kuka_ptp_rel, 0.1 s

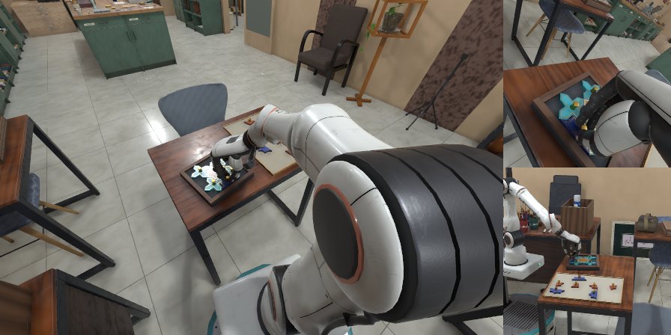R joints 15 -10 130 32 56 -102, 487 28 61, 2 3 -100, 72 69 4, 4, tips 21 54 176, 33 79 178, 9 79 178, -14 57 89, -30 56 81. Torso joints 295. Base. Camera 15 126 612, 64 -26 -73, -37 -93 0

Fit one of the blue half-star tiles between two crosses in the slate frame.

PTP_REL {A1 -0.02, A2 0.08, A3 0.01, A4 0.09, A5 -0.08, A6 -0.05}
GRIP(0.0)
